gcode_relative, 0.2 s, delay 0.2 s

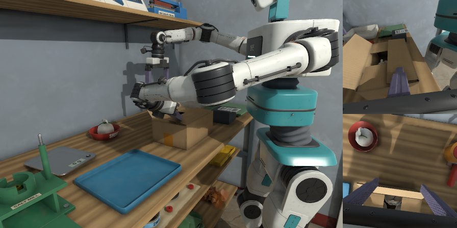R 550 -225 215, 7 -3 -100, -49 -87 0, 128. L 425 -13 135, -43 -72 -54, -86 52 0, 0. Base. Camera 368 844 400, 10 -95 -28, -99 -10 -3

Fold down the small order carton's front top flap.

T1 G91 G1 X-27.7 Y12.9 Z-1.5
